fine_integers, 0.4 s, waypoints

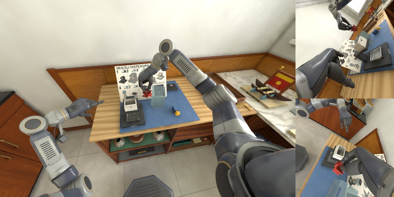R 542 -90 284, -8 -7 -99, 18 98 -8, 0, tips 15 40 125, 23 54 125, 6 51 126, -10 42 56, -22 42 51. L 518 210 211, 56 -33 -76, -31 77 -56, 69, tips 15 10 124, 15 -103 125, 6 -44 74, -10 -40 66, -21 -39 59. Base. Camera 114 -15 654, 69 -13 -71, -19 -98 0
54177,-9000,28424,-2784,-30547,1107,0,1486,3966,12460,2314,5447,12532,597,5138,12551,-1000,4246,5623,-2169,4164,5122,51811,21016,21091,-6455,24847,-6667,6867,1480,1009,12364,1523,-10337,12451,638,-4379,7381,-1005,-4037,6602,-2114,-3938,5936,0,0,0

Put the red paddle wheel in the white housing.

54624,1764,26364,2273,-30591,-199,0,1514,5369,11961,2172,4754,12236,550,4286,12190,-1046,4197,5671,-2101,4077,5191,51803,21093,21076,-6450,24847,-6673,6858,1466,983,12415,1519,-10321,12464,639,-4380,7392,-1009,-4038,6596,-2084,-3939,5954,1,5,2
